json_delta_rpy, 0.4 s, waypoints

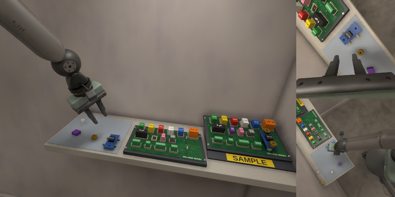R 550 42 100, 42 5 -91, -91 -6 -42, 33. Base. Camera 323 -486 401, 61 70 -37, 77 -63 6

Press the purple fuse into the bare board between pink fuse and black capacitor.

{"arm": {"position": {"x": -44.7, "y": 66.4, "z": -1.8}, "rotation": {"roll": -18.4, "pitch": 13.3, "yaw": 9.3}}}
